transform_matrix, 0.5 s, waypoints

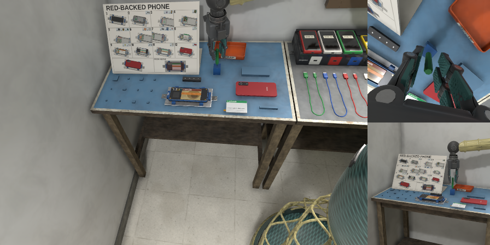R 792 -231 934, -1 -1 -100, -53 -85 1, 30. Base. Camera 271 425 1585, 46 -37 -81, -72 -69 -9
matrix: 0.851 -0.525 -0.006 0.792 -0.525 -0.851 -0.005 -0.231 -0.002 0.007 -1.000 0.934; gripper: 0.030
base: 0.000 0.000 0.000

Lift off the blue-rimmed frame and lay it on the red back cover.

matrix: 0.860 -0.510 -0.003 0.792 -0.510 -0.860 -0.005 -0.226 -0.001 0.006 -1.000 0.978
